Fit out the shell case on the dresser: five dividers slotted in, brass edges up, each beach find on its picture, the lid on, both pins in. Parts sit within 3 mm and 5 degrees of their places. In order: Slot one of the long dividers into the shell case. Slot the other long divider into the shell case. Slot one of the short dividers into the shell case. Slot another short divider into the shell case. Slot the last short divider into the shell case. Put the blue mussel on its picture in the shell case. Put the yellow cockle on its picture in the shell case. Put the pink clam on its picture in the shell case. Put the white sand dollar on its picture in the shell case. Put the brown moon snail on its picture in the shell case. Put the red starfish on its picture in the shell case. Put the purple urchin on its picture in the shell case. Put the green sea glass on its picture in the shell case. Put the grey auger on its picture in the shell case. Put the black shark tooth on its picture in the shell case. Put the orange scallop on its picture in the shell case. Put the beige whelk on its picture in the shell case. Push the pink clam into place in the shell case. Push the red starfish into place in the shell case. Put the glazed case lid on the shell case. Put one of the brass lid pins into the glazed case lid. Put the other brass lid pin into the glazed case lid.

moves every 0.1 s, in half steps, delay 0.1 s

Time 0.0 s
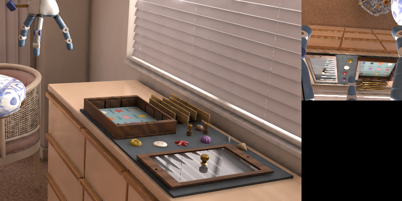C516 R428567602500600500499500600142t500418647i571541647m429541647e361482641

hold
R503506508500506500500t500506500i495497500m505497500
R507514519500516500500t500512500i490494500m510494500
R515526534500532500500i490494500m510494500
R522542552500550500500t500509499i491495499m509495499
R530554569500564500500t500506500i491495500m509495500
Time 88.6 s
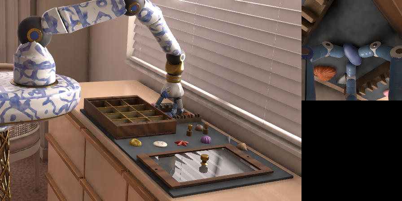C516 R531652722499600500437499578027t500478632i519510632m481509632e487538678

R500470500e496484489
R500450500
R499434497500502500500
R490432484500510500500
R477440469499520502500
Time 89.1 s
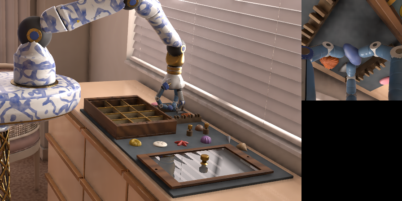C516 R531642722500600500438500578027t500478632i519510632m481509632e484531676

R455464441499538502500
R437488418499552502500
R428498404499560502500
R427502402499562502500i494496496
R427502402499562502500
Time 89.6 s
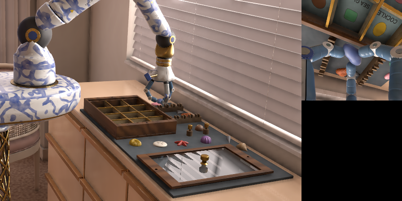C516 R518634705500600500471500596027t500478632i519510632m481509632e474513667

R426500404499562502500
R426500404499562502500
R426500404499560502500
R432502409499556502500
R440502421499550502500
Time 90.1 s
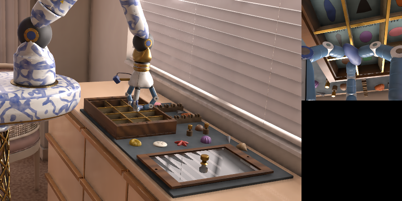C516 R498634678500600500529499596026t500478632i519510632m482509632e462501660

R456506444499536502500
R474510466499520502500
R490508484499510502500
hold
hold
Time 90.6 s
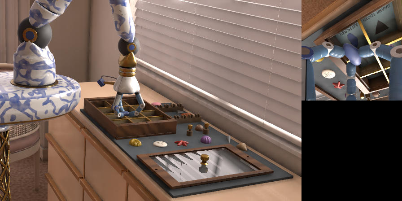C516 R488636664500600501556500583026t500478632i519510632m482509632e458498656

hold
R502512501
R501526503500498500500
R502528501
R500522500
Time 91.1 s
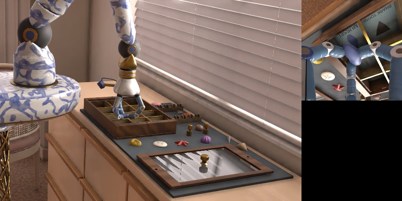C516 R488639665499600500556500583026t500478632i519510632m482509632e461500657

R500512500
R500504500t500502499i495497498m505499498
Rt500501499i498499499m502500499
Rt500499500i501500500m499500500
Ri501501500m499501500
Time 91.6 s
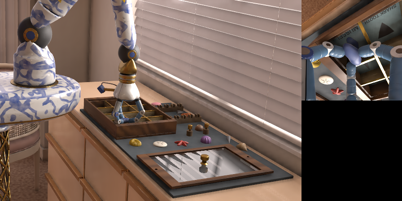C516 R488642665499600500555500583027t500478632i520510632m482509632e464502657

Rt500498500i501501500m498501500
Rt500497500i502501500m498502500
Rt500496500i503502500m497502500
Rm497502500
Rm497502500
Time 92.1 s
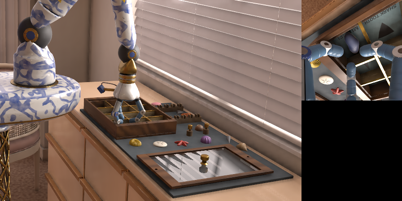C516 R488642665499600500555500583033t500475632i522512632m479511632e464502657

Ri500501500
Rt500499501m499501500
hold
hold
R500478500t500498501
R503458495500494500500t500496501i502501500m498502500
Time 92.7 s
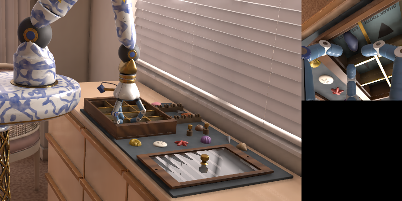C516 R488641665499600500555500583037t500473632i523513632m476513632e464502657

R511464472500466500500i503502500
R523482447500436500500
R529496429502418501500
R530500426502412501500
R529500428501414498500
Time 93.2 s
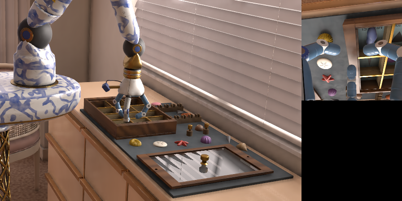C516 R493635653499600500508500600044t500470633i526515632m475514632e458499645

R526500435501422498500
R519500449498440499500
R513500468498460499500
R507500486500480500500
hold
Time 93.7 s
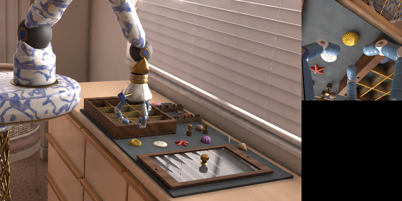C516 R499635639499600500453499588044t500470633i526515632m474515632e457503629

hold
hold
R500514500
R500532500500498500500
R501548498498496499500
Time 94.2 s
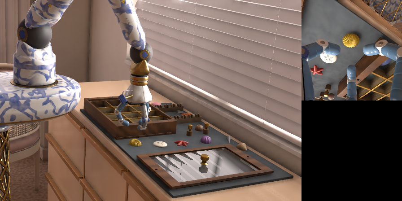C516 R499637639499600500452499588044t500470633i526515632m474515632e458504628

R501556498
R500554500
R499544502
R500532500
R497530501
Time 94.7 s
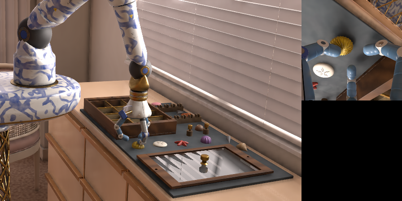C516 R499650638500600499451501587043t500472629i526515632m474515632e468512629

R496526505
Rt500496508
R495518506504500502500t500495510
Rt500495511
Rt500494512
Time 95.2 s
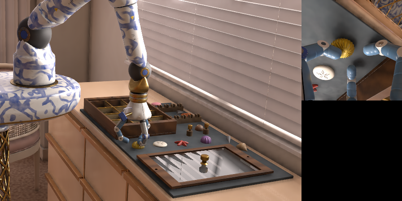C516 R500651638501600498451502587042t500473625i526515632m474515632e469513631

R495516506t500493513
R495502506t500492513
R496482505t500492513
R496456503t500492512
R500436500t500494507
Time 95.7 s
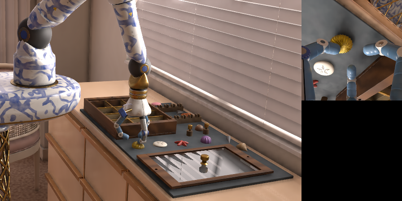C516 R499647639500600499451501587046t500467637i526515632m474515632e467511631

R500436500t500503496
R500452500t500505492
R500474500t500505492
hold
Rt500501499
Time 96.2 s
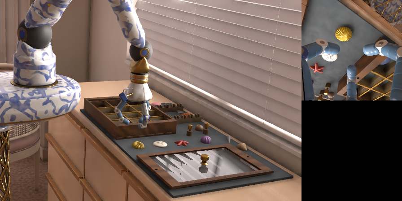C516 R499635639500600500451500587044t500469633i526515632m474515632e457503629

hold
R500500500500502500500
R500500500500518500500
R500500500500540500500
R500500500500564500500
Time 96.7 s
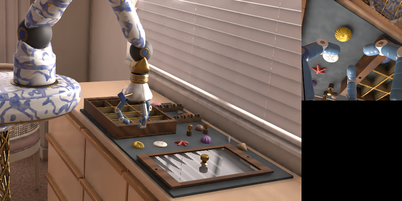C516 R499635639500600500460500592044t500470633i526515632m474515632e457503629

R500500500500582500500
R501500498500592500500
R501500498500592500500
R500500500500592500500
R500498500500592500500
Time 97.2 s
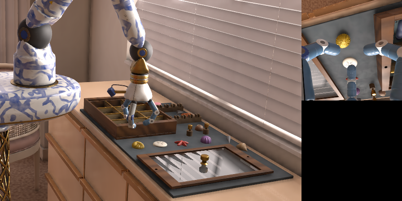C516 R499635639500600500538500592044t500470633i526515632m474515632e458502636

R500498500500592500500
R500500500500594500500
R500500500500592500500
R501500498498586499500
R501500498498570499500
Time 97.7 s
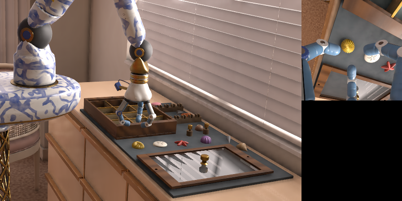C516 R499635639500600500596500529044t500470633i526515632m474515632e460501643

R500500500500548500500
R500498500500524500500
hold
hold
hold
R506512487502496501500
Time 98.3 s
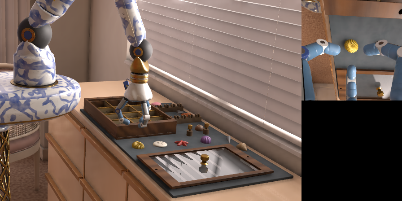C516 R499635639500600500600500499044t500470633i526515632m474515632e461501647

R511526472502494501500
R511542472500494500500
R507554481500496500500
R502558490
R502554496
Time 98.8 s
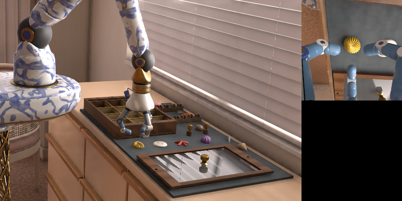C516 R501643634499600501600501503044t500470633i526515632m474515632e467508642

R500542500
R497528501
R497514501
Ri500500501
Rm499501501
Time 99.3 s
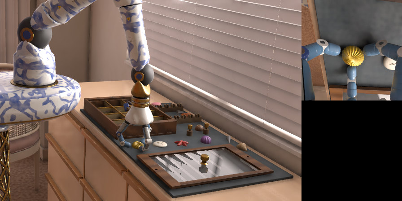C516 R501653633500600501600500503043t500470632i526515632m475515632e473514640

hold
R500504500m499501502
R500500500
R500498500t500503501i499499502m501499502
R500498500t500506501i496498501m504498501
Rt500506500i496497500
Rt500505500i495497500m505497500
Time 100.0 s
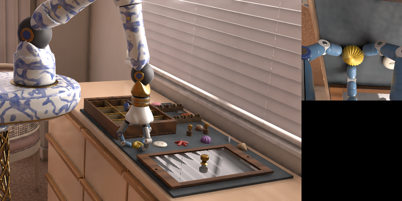C516 R501652633500600501600500503038t500474633i524514633m476514633e473514640

Rt500500499i498499500m502499500
Ri497498498m503498498
R500500500t500502497i494497496m506497496
Rt500505497i492496495m508496495
Rm507497496
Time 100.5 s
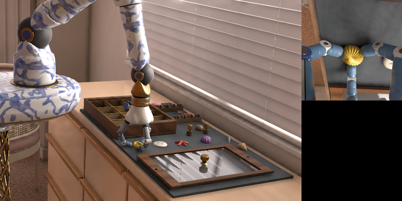C516 R501652633500600501600500503034t500475632i522512632m478512632e473514640

Ri493497497
R500498500m506497497
R500486500
R500468500
R500448500
R501432503500502500500
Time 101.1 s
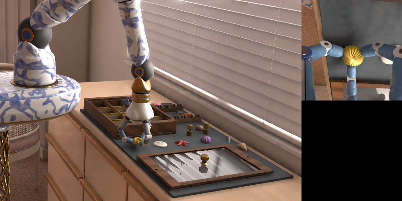C516 R501647633500600501600500503033t500476632i522513632m479512632e471511641

R500432518500514500500
R501444540500532500500
R503468574499558502500
R504490601501578503500
R503500612500586500500
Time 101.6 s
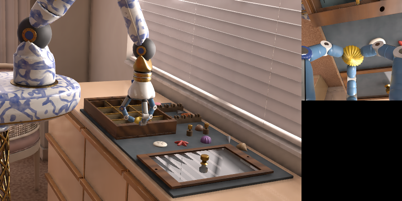C516 R502634645500600500595500470033t500476632i522513632m479512632e462501651

R503500612500588500500
R502500614500590500500
R502500614501590498500i494496497
R502500614501590498500
R502500614500590500500e478516585
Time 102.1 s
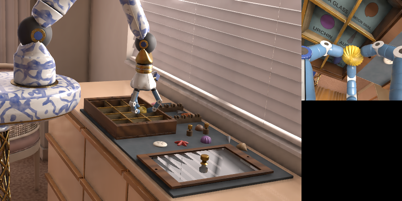C516 R502634676500600500541500409033t500476632i522512632m479512632e460502677

R503500616500590500500e474518585
R503500612501588498500e469524585
R502500605501582498500e468526578
R502502591503572499500e470526565
R502506563503550499500
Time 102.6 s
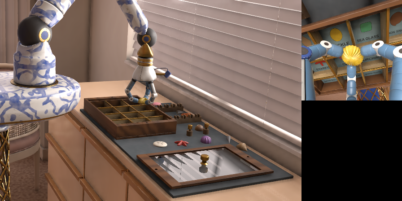C516 R502634706499600500462500408033t500476632i522512632m479512632e452508701

R501510536501528498500
R501508516501512498500
R500502504
hold
R501500498500500500500
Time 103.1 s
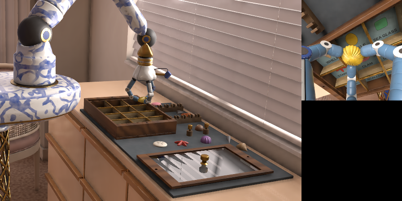C516 R502636713500600501445501417033t500476632i522512632m479512632e449512708

R500500500
hold
R498500499
R496510500
R494520499499502502500
R494524499
R497522501
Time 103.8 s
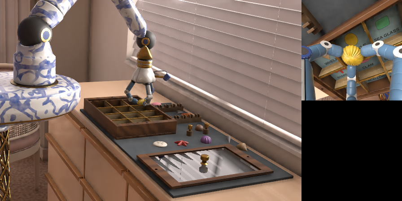C516 R501639713499600500444500417033t500476632i522512632m479512632e450513709

R500512500
R500504500t500503499i495497498m504497498
Rt500501499i498499499m502499499
Rt500499500i501500500m499500500
Rt500499500i501501500m499501500
Rt500498500i502501500m498501500
Rt500497500i502501500m498502500
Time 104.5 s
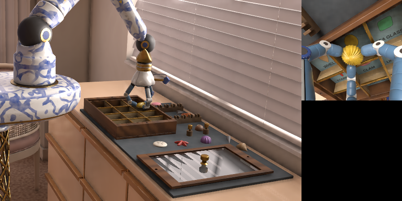C516 R501641713499600500444500417036t500474632i523513632m477512632e452515710

Rt500497500i503502500m497502500
Rt500497500i502501500
Ri501501500
Rm499501500
hold
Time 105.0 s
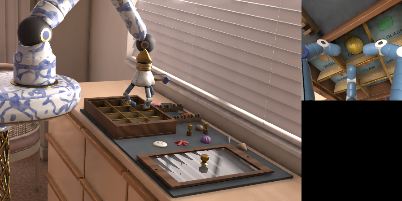C516 R501641713499600500444500417043t500471632i526514632m474514632e452515710

hold
R500480500
R502462505502492501500t500503500i498499500m502499500
R510468527502466501500t500502500
R518482551500440500500t500504499i495498498m505497498
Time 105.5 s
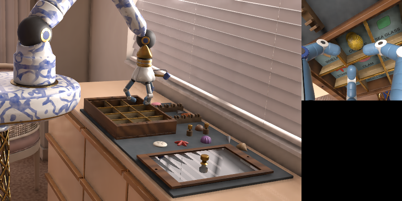C516 R502636715499600501449501414042t500471632i525514632m474515632e450512708

R521494567498424499500t500500501i500501500m500500501
R522500572500416500500t500502500i498499499m502499499
R522500572502414501500t500500501i500500501m500500501
R522500572502414501500t500501499i498498499m502499499
R523500573503416499500t500503498i495497498m505497498
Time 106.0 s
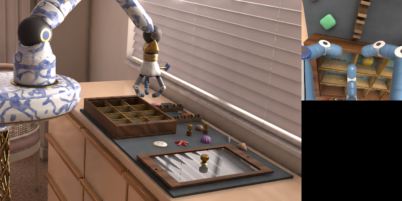C516 R507635733498600500521500402037t500474632i523513632m477513632e453516710

R523500575503416499500t500500501i500500501m500500501
R522500572501414498500t500499501
R522500572501416498500
R521500567502420501500
R520500560502426501500
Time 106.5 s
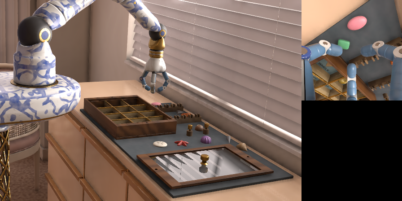C516 R513635753499600500585501448036t500473633i522513633m478513633e459526713

R516500547503444499500
R510500531503466499500
R504500515503484499500
R500500504
hold
